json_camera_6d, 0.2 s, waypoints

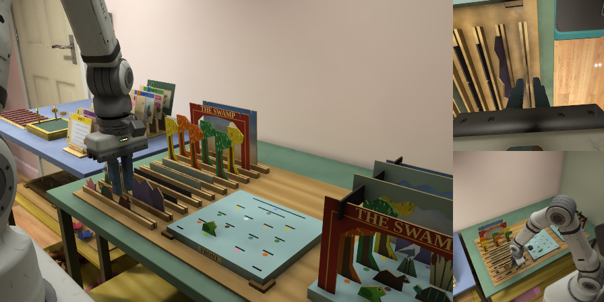R -214 73 803, 1 94 34, -68 26 -68, 16. Base. Camera 411, -1 -94 -34
{"arm": {"position": [-0.214, 0.073, 0.803], "rotation": [0.731, 0.225, -0.644, -0.682, 0.260, -0.683], "gripper": 0.016}, "base": [0.000, 0.000, 0.000]}

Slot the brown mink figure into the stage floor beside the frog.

{"arm": {"position": [-0.214, 0.098, 0.814], "rotation": [0.731, 0.228, -0.643, -0.682, 0.263, -0.682], "gripper": 0.016}, "base": [0.000, 0.000, 0.000]}
